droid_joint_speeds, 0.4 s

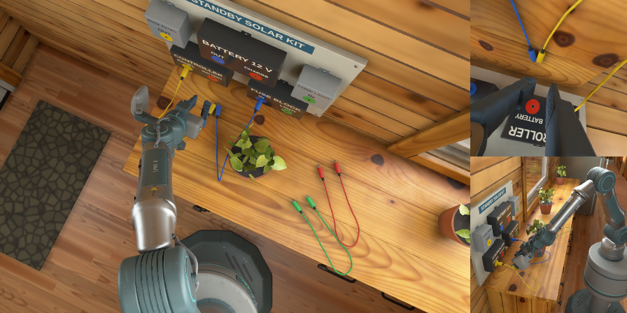R joints -73 27 111 -78 24 105, 305 583 101, 53 41 -74, -61 79 0, 24. Torso joints 35. Base. Camera 254 255 1154, 7 13 -99, 87 -49 0

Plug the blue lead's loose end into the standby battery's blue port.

[0.28, 0.01, 0.29, -1.38, -0.31, 1.37, 0.73, 0.000, 0.000, 0.000, 0.000]
